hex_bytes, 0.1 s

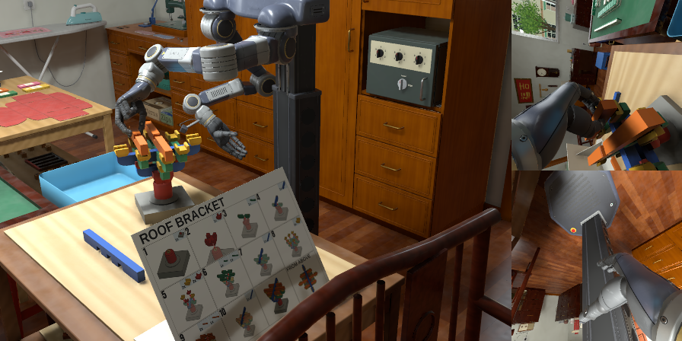R -87 774 2015, 79 13 -60, 15 91 39, 96, tips 15 -12 123, 21 106 124, 4 106 125, -13 107 122, -28 104 102. L -364 555 1582, 21 80 -57, 93 1 36, 14, tips 15 -31 124, 24 -60 125, 6 -61 125, -10 -43 56, -22 -42 50. Base. Camera 1606, -1 40 92, 100 3 0

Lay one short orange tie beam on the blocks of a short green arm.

8008008008008008000008008008008008008008008008008008008008008008008157FF81C800800800FFF800800800800800800800800800800800800800800800800800800
